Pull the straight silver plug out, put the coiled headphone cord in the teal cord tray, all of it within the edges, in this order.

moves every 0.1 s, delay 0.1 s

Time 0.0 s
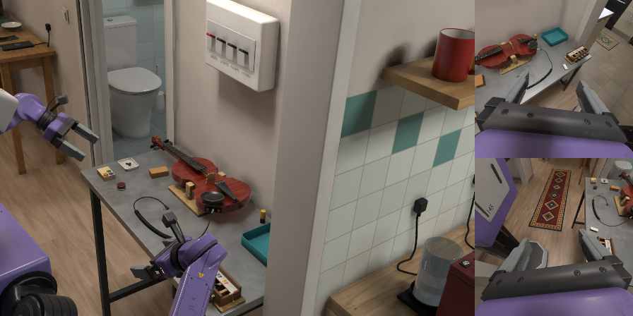C529 R457711504439554558560484578094e467704395 L396702615583555491486505401094e283712590

hold
R500497500 L500497500
R500491500e500491500 L500491500e500491500
R500482500e500482500 L500482500e500482500
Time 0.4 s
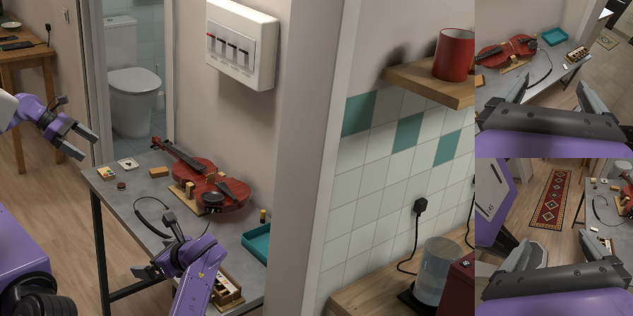C529 R457711504439554558560484578094e468704395 L396702615583555491486505401094e284712590

R500473500e500473500 L500472500e500473500
R500466500e501469501 L500466500e501468501
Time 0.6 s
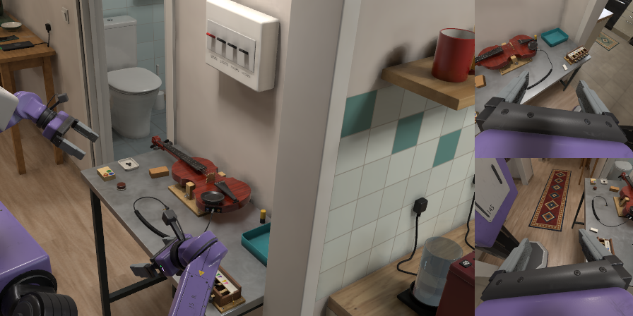C529 R457709504439554558560484578094e468702395 L396700615583555491486505401094e284710590

R500465500e501469501 L500465500e501468501
R500468500e500470500 L500468500e500469501
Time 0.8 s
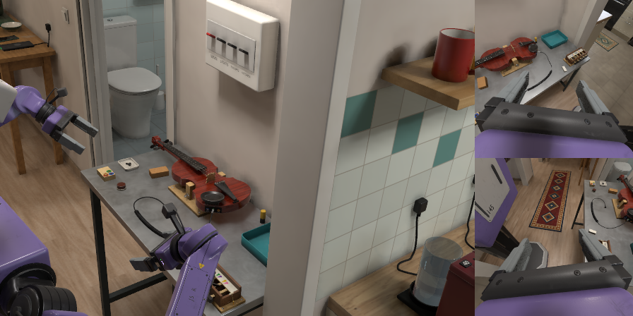C529 R457702504439554558560484578094e468695395 L396693615583555491486505401094e284702590

R500471500e500471500 L500471500e500471500
R500472500e500471500 L500472500e500472500
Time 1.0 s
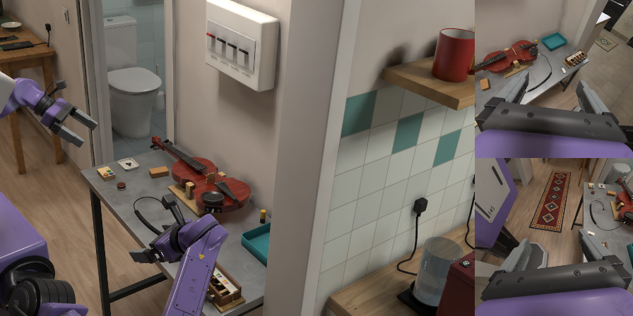C529 R457698504439554558560484578094e468692395 L396689615583555491486505401094e284700590

R500474500e499473499 L500475500e499474499
R500482500e499478499 L500482500e499479498
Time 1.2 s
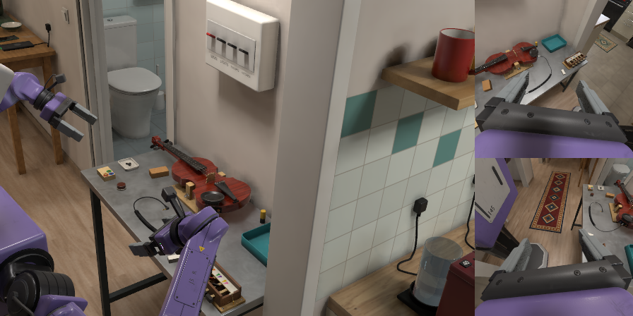C529 R457693504439554558560484578094e468685395 L396683615583555491486505401094e284693590

hold
R500497500
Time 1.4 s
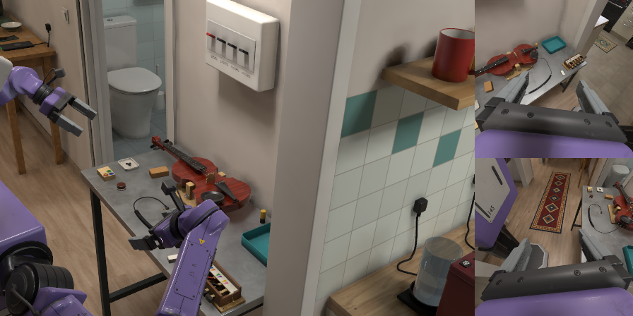C529 R457690504439554558560484578094e468684395 L396681615583555491486505401094e284691590

L500499500
hold
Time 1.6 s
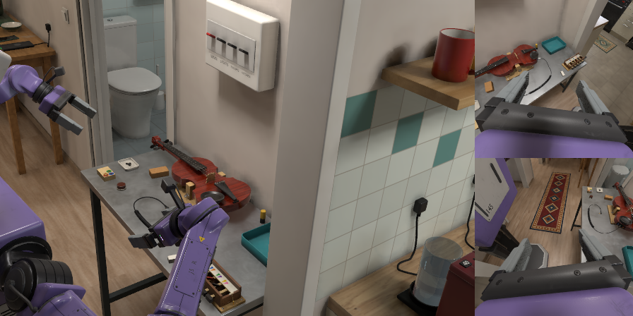C529 R457690504439554558560484578094e468682395 L396680615583555491486505401094e283690590

hold
B501500497
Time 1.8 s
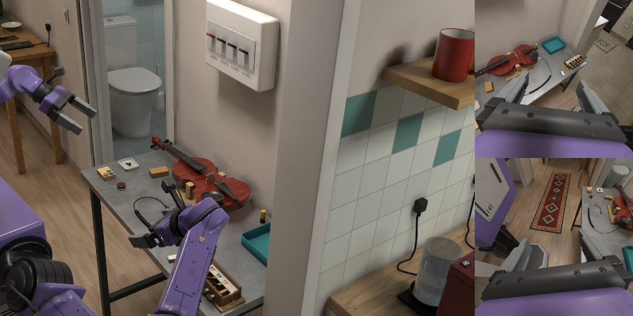C529 R457690504439554558560484578094e468682395 L396680615583555491486505401094e284690590

B505500488
B511500474
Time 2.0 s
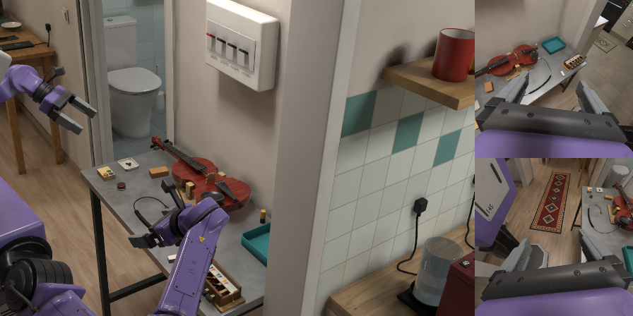C529 R457689504440554558561484578094e467682394 L398680615583555490485505401094e285690591

R502500500 L502500500 B517499459
B523499446
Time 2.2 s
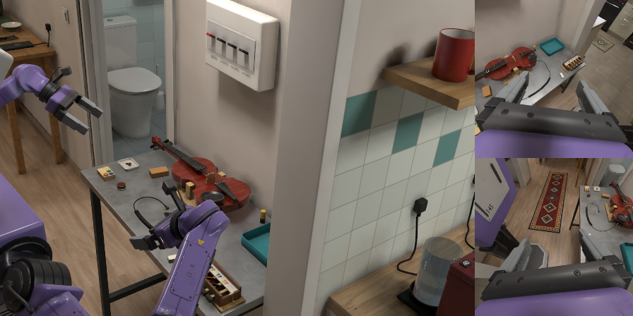C529 R460689501443555561565484574094e465682391 L406680615582555486480505402094e293690597

R503501499 L505501500 B527498435
B531498428
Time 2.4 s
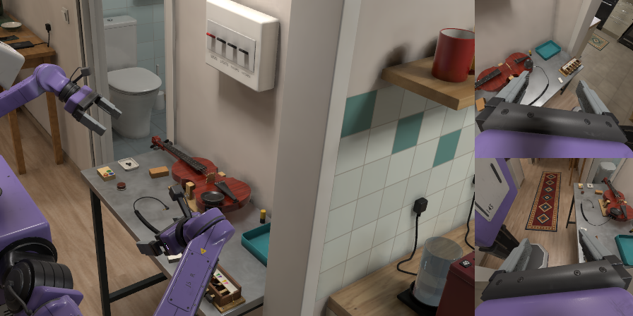C529 R465689497447555565569484570094e463682388 L418680614581555481474505404094e300690601

L502500499 B533498421
B535497419
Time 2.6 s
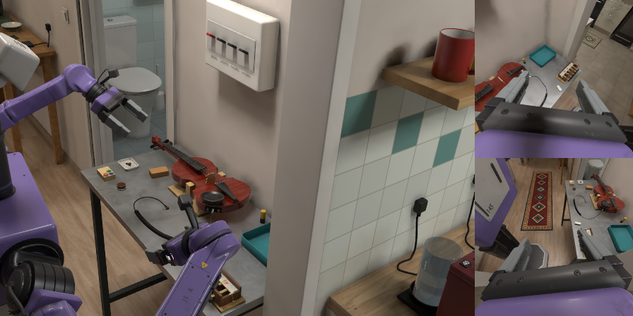C529 R473689488456554571578484560094e455683380 L442680610578555470461505408094e327690615

B534497417
B534497420
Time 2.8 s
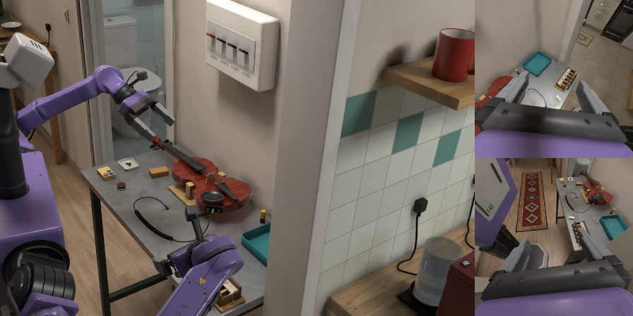C529 R478689479465554576585484551094e448683373 L463680604574555461451505413094e348690622

B531498428
B528498434
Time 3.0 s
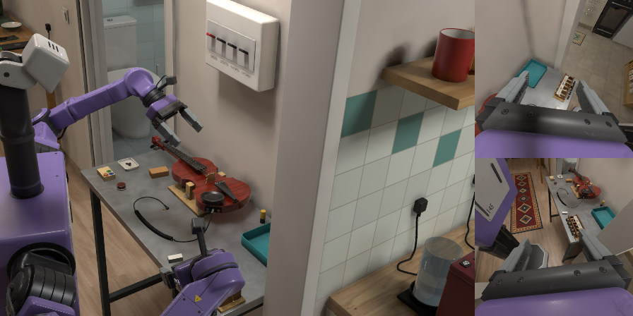C529 R483690471473554579590484542094e442683369 L481680597569555453442505419094e368690627

B524498443
B520499454
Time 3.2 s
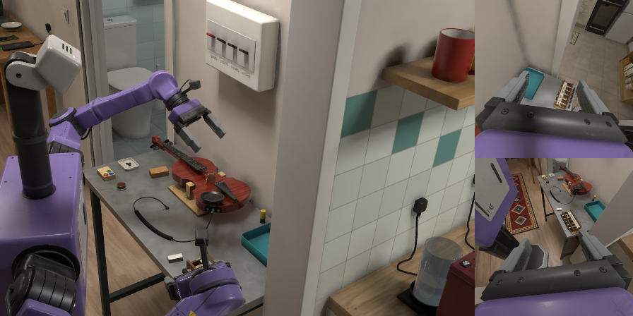C529 R486690463479554581593484534094e436683366 L494680589565555448435505424094e385690629

B514499470
R499499501 L498499501 B507500484
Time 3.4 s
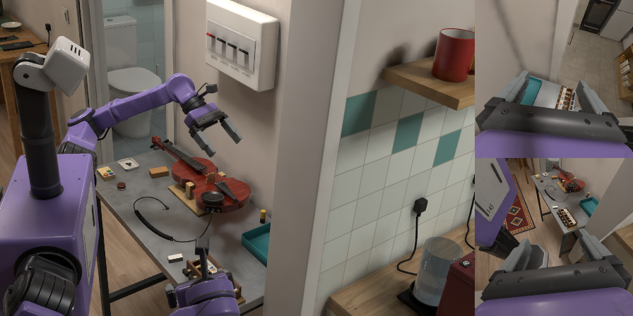C529 R488690459483554582594484529094e433683364 L502680585562555445432505427094e394690630

R499499502 L496499502
hold
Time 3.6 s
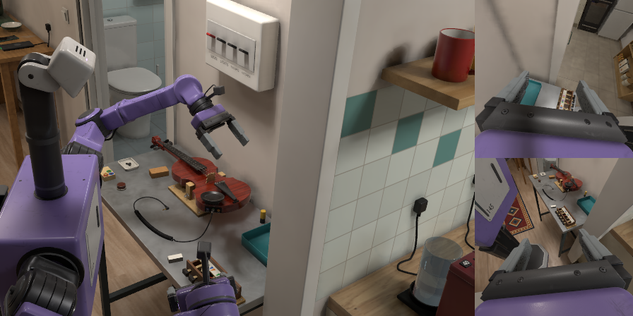C529 R488690459484554582595484528094e432682364 L503680584562555444431504428094e396690630

R498499501
hold
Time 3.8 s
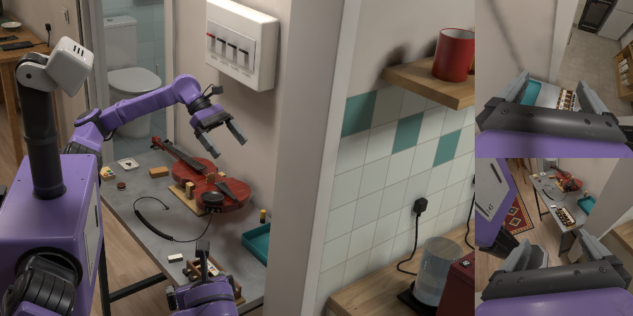C529 R487689459484554582595484529094e432682364 L502680584562555444431505428094e396690629

hold
hold
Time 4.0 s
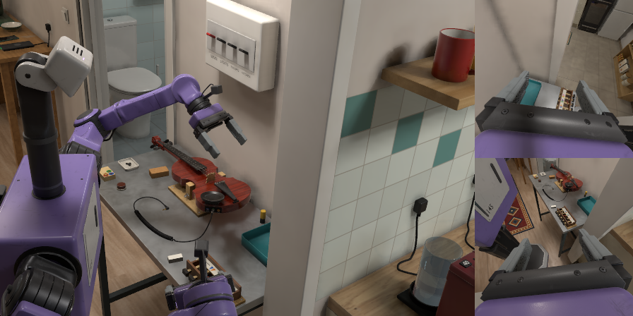C529 R487689459484554582595484528094e432682364 L502680584562555444431505428094e396690629

L500500500
hold
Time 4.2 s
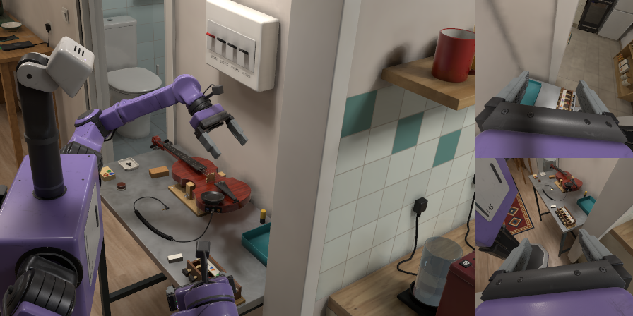C529 R488689459484554582595484528094e432682364 L502680584562555444431505428094e396690629

hold
hold
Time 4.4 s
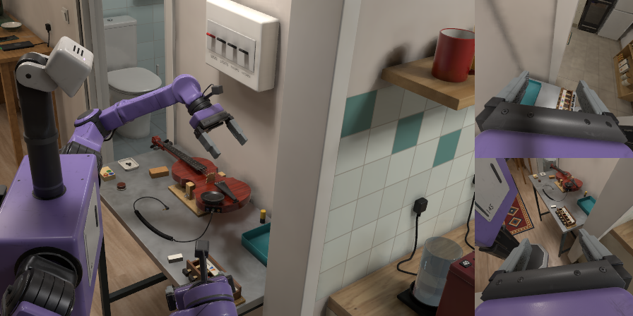C529 R487689459484554582595484528094e432682364 L502680584562555444431505428094e396690629

hold
L500503501500497501500
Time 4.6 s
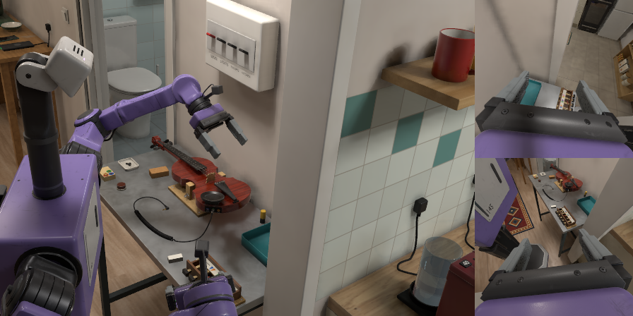C529 R487689459484554582595484528094e432682364 L502680584562555444431505428094e396690629

L499506503499494501494
L499511506499488502500
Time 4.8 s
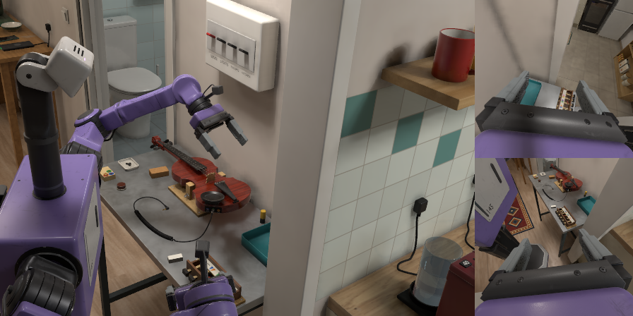C529 R487689459484554582595484528094e432682364 L502681584563555445432504426088e396691629

L498515509498484503495
L498520511498480504500
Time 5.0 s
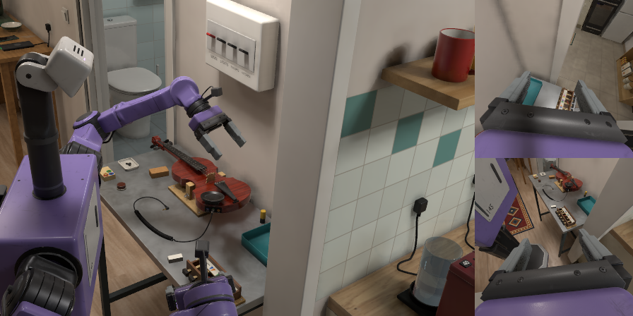C529 R487689459484554582595484528094e432682364 L502683586566556450438503421083e394693629

L498522512498478504496
L498524513498476505500
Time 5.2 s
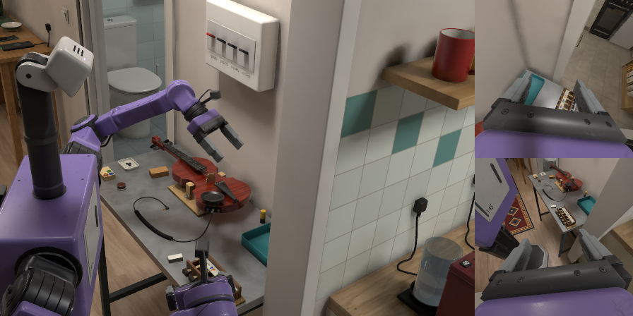C529 R487689459484554582595484528094e432682364 L502685587569556455445501416079e393695628

L499523514498475505495
L499524515498475505500
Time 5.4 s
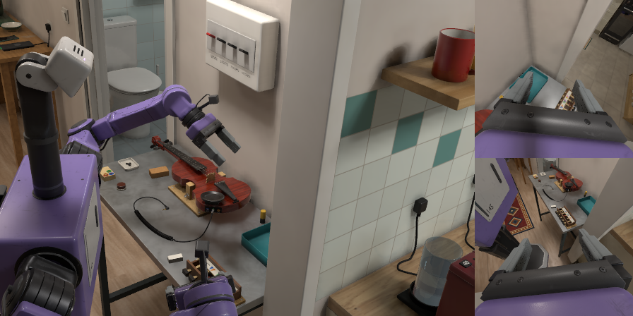C529 R487689459484554582595484528094e432682364 L502689589573558464457498410074e391698627

L500524516498476504495
L501525517498476504500
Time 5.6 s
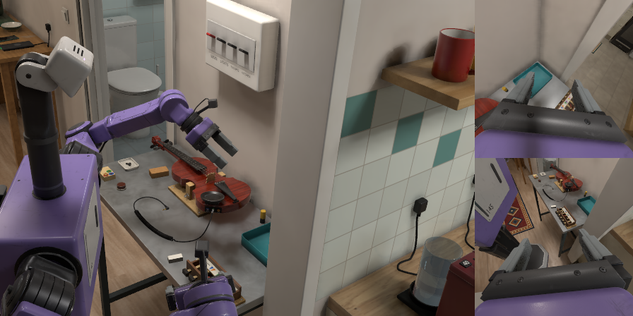C529 R487689459484554582595484528094e432682364 L501694592577560476473496404069e388700626

L503525518498476504495
L504525519498475505500
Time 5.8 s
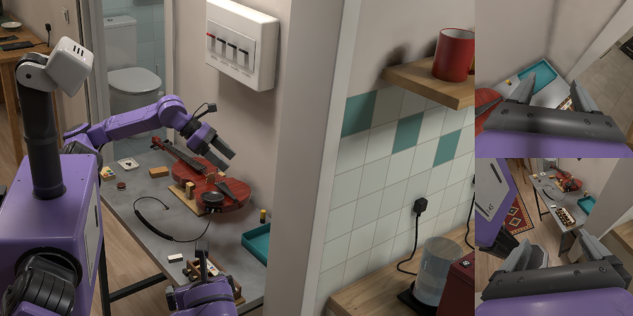C529 R487689459484554582595484528094e432682364 L502697594578561483483494402064e387701626

L504525519498475505496
L504526519498475505500
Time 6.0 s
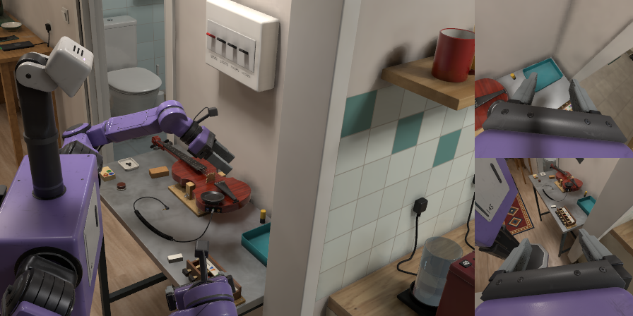C529 R487689459484554582595484528094e432682364 L502701597578563493496493400060e386700626

L504526519498476505495
L502527518498476505500
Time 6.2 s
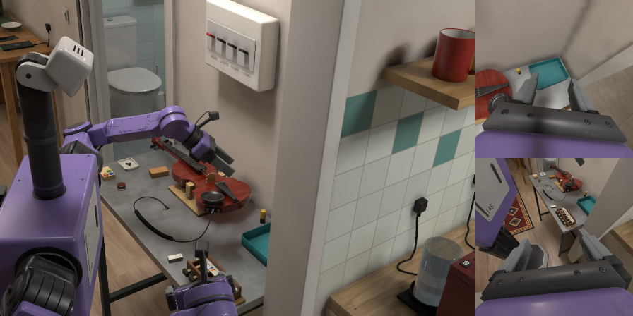C529 R487689459484554582595484528094e432682364 L503705600576565502510492401055e387699626

L500527517498476505495
L497529515498475505500
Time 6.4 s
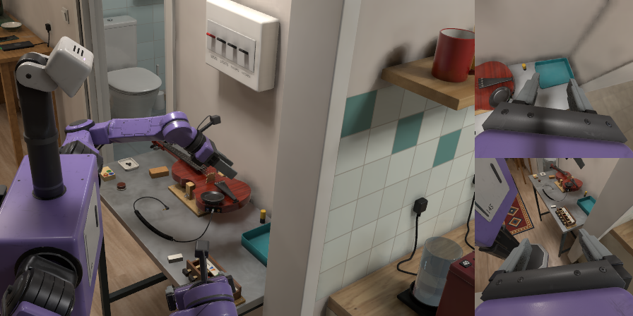C529 R487689459484554582595484528094e432682364 L503709603574567511523491403050e388697627

L494529513498475504495
L492530511498475505500
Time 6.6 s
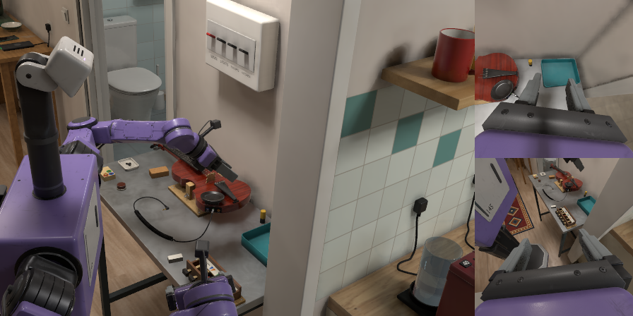C529 R487689459484554582595484528094e432682364 L503715606568569522540490409045e390694628

L489530510498475505496
L488531509498476505500
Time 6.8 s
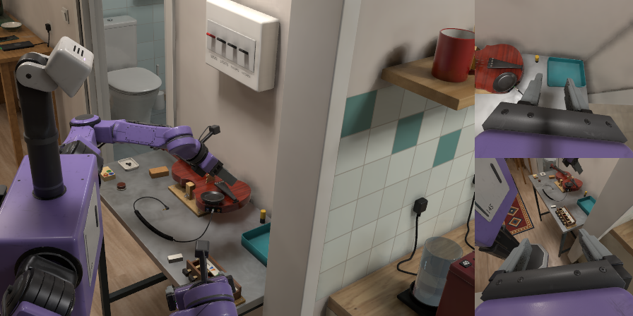C529 R487689459484554582595484528094e432682364 L501720608563571530552490415041e392692629

L486532508498476505495
L486532508498476505500
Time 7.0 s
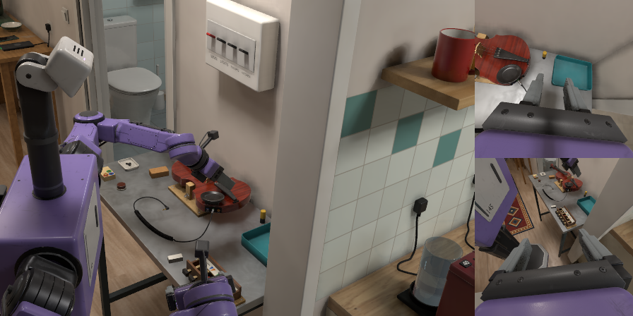C529 R487689459484554582595484528094e432682364 L500724609558573536560491421036e394691629

L486531508498475505500
L486531508498475505500
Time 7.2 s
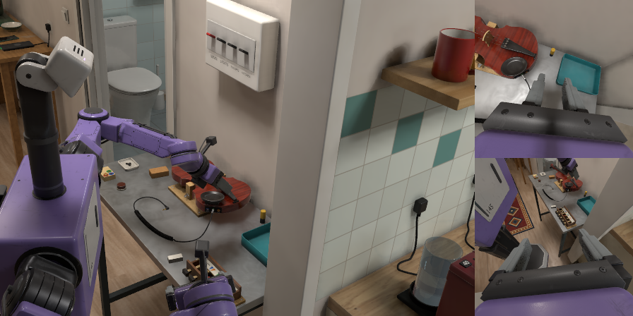C529 R487689459484554582595484528094e432682364 L497729610551575542571491430036e396688630

L486532508498475505500
L486532508498476505500
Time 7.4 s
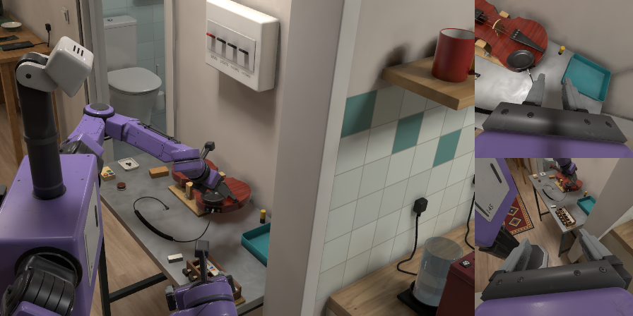C529 R487689459484554582595484528094e432682364 L495735612541577549582493443036e403683630

L486532508498476505500
L486532508498476505500
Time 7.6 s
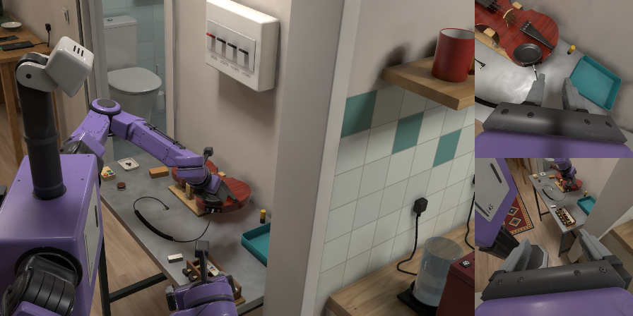C529 R487689459484554582595484528094e432682364 L493739613534578552587494452036e405681631

L487531508498476505500
L488529507498477504500
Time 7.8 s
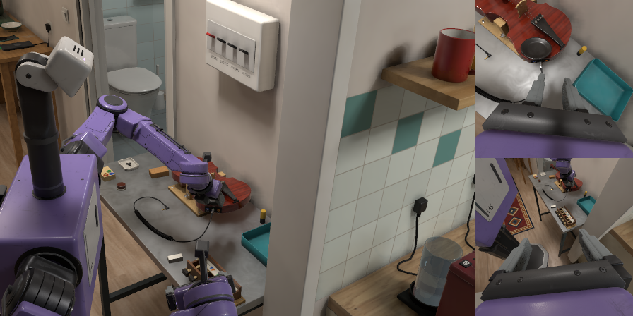C529 R487689459484554582595484528094e432682364 L490746614522580556594496467036e412677630

L489526506498479504500
L491521505498484503500
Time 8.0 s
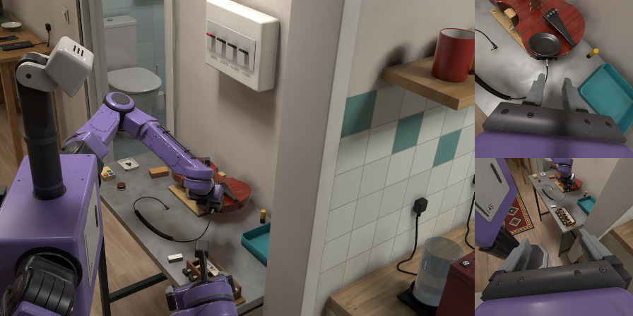C529 R487689459484554582595484528094e432682364 L489750616514581557598498479036e417675629

L494515503498489502500
L496508502499494501500
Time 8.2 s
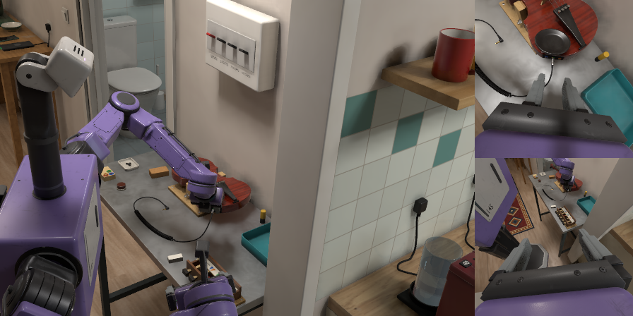C529 R487689459484554582595484528094e432682364 L487753616508582557599500487036e420675629

hold
hold
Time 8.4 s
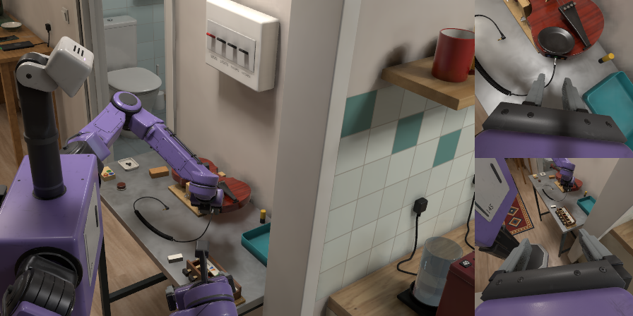C529 R487689459484554582595484528094e432682364 L487754616506582557599500489036e420675628

L500500500
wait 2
L501505506500500500497
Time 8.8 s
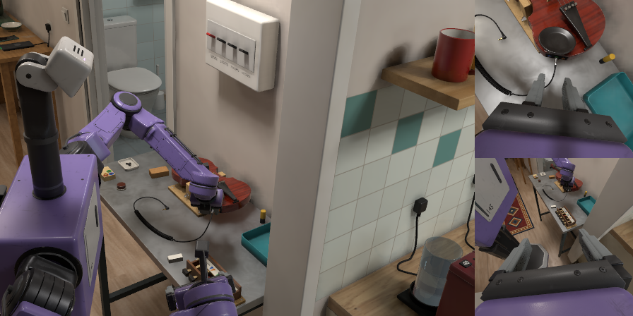C529 R487689459484554582595484528094e432682364 L487754616506582557599500489036e420675628

L502511512500499500493
L503518519
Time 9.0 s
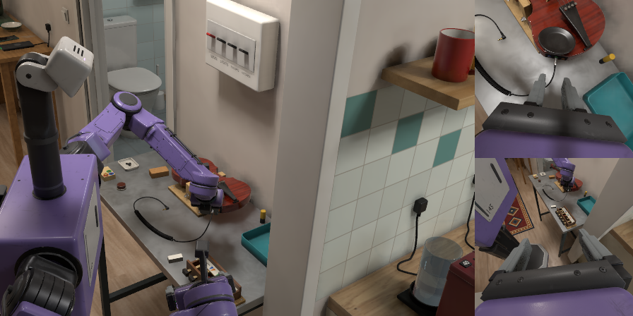C529 R487689459484554582595484528094e432682364 L487755618506582557599500489029e420675629

L504521522
L504521521
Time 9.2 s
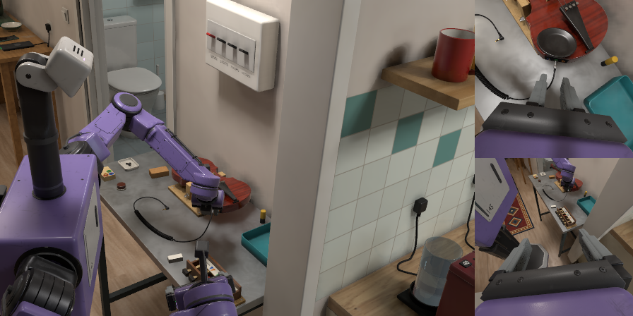C529 R487689459484554582595484528094e432682364 L488759621506582557600500490029e420676629

L503518518
L502515514
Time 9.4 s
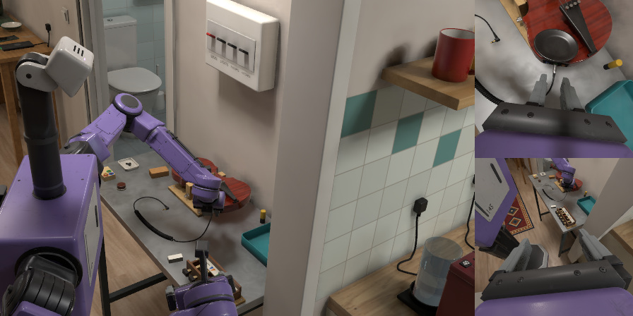C529 R487689459484554582595484528094e432682364 L488762624506582557600500490029e421677629

L501513512
L501512511
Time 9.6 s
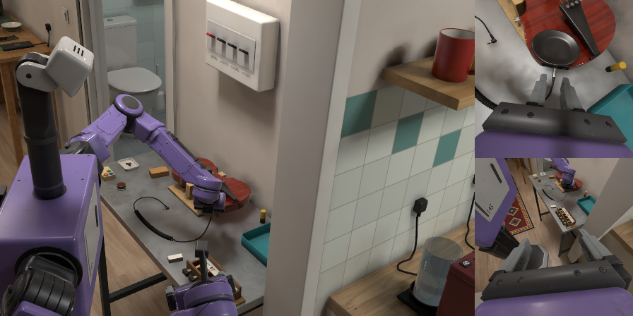C529 R487689459484554582595484528094e432682364 L488764626506582557600500490029e421677629

L501511510
L501508507
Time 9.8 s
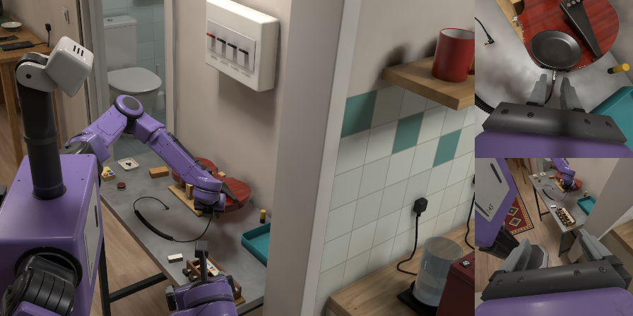C529 R487689459484554582595484528094e432682364 L489766628506582557600500490029e421678629

hold
hold
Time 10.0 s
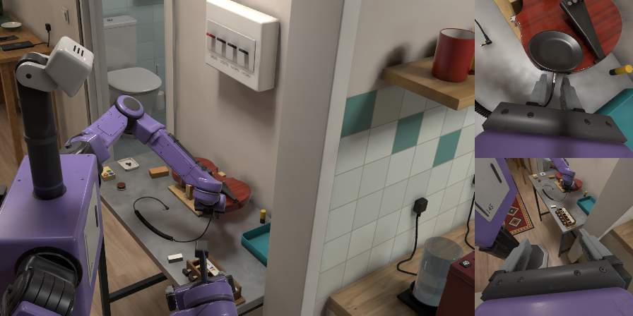C529 R487689459484554582595484528094e432682364 L489767629506582557600500490029e421678629

L500499500500500500471
hold
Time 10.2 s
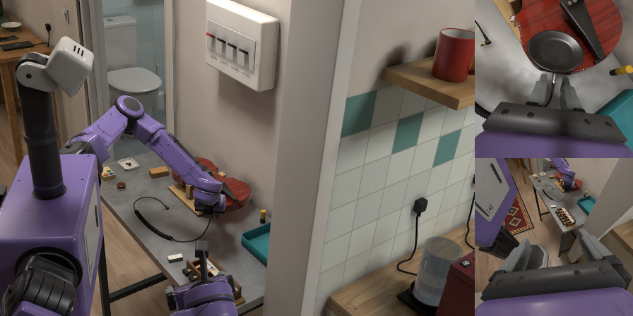C529 R487689459484554582595484528094e432682364 L489767629506582557600500490015e421678628

hold
hold
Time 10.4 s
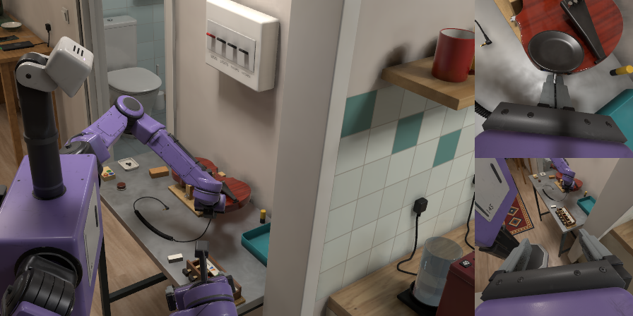C529 R487689459484554582595484528094e432682364 L489767629505582557600500490007e421678629

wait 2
L501500497
L500500494
L500500489500500500500
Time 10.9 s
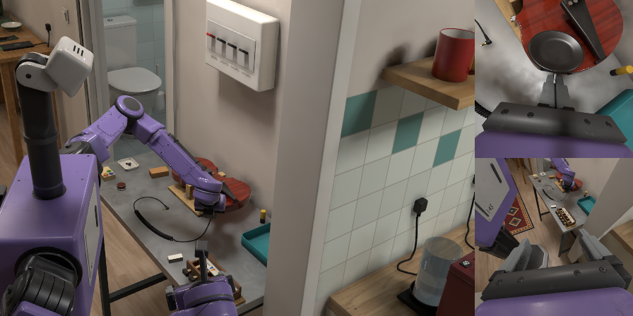C529 R487689459484554582595484528094e432682364 L489767629505582557600500491007e421678628

L499500483
L498499477
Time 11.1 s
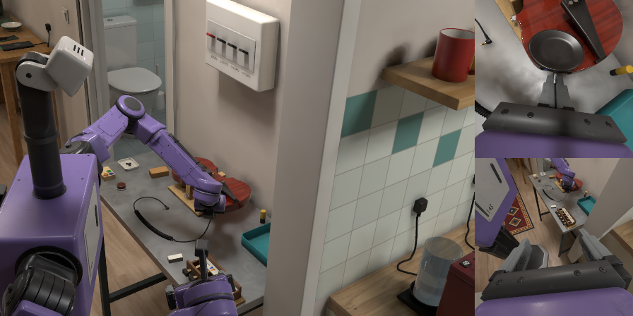C529 R487689460484555582595484529094e432682364 L489767628505581558600500491007e422678628

L498499476
L498499483
